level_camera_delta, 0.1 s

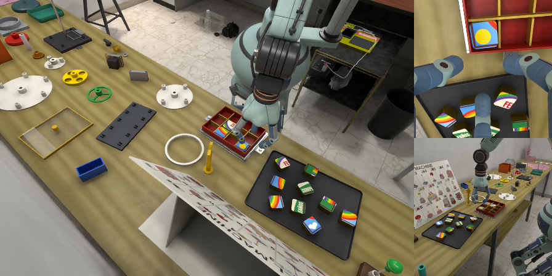R 151 518 428, 0 100 0, 96 0 27, 46, tips 0 -31 146, 27 15 147, -27 15 147. Base. Camera 609, 3 78 63, 100 -4 0

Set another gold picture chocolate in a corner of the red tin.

R542500453500507499499t500501500i500500500m500500500 B500500500
